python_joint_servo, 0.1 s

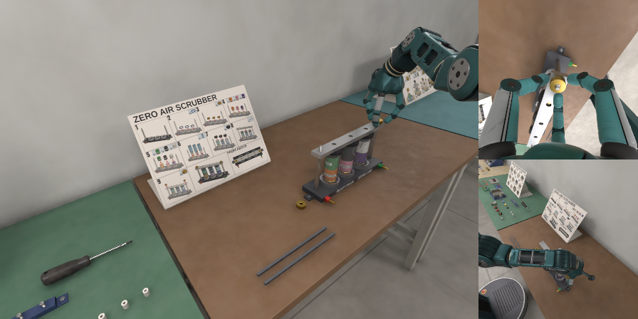R joints 43 35 64 22 -65 145, 505 -347 971, 0 0 -100, -98 19 0, 36, tips 0 -26 152, 22 13 152, -23 13 152. Torso joints 822. Base. Camera 109 435 1336, 72 -44 -53, -56 -82 -8
arm.servo_j([0.753, 0.605, 1.120, 0.383, -1.135, 2.527])
arm.gripper.move(0.036)
arm.move_thumb(0.000, -0.026, 0.152)
arm.move_index(0.022, 0.013, 0.152)
arm.move_middle(-0.023, 0.013, 0.152)
torso.move(0.822)
base.move(0.000, 0.000, 0.000)

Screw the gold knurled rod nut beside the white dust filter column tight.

arm.servo_j([0.785, 0.662, 1.015, 0.557, -1.246, 2.182])
arm.move_thumb(0.000, -0.026, 0.153)
arm.move_index(0.023, 0.013, 0.152)
